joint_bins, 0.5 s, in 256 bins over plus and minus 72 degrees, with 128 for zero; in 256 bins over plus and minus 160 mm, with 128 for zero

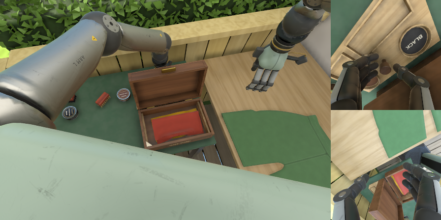R joints 109 38 -118 96 -73 13 -34, 556 -243 301, -1 0 -100, -100 -1 1, 78, tips 0 -49 145, 23 47 147, 0 47 147, -23 47 147. L joints 80 4 -138 47 -46 33 -147, 596 130 49, -16 -8 -98, -39 -91 13, 33, tips 0 26 144, 23 -25 147, 0 -25 146, -23 -26 147. Torso joints 890. Base. Head 12 64. Camera 115 12 796, 43 9 -90, 21 -98 0

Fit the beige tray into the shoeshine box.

128 128 128 128 128 128 128 158 128 128 128 128 128 128 128 128 128 128 128 128 128 128 128 128 128 128 128 32 128 123 128 128 133 128 128 133 128 128 133 128 128 128 128 128 128 128
